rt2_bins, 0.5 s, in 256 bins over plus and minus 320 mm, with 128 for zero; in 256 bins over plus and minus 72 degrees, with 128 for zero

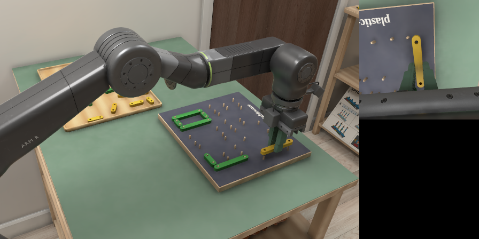R 674 -473 56, 0 0 -100, -55 -83 0, 13. Base. Camera -85 -585 654, 72 36 -59, 47 -88 3

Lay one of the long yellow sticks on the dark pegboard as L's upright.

0 128 128 124 128 128 128 254 128 128 128
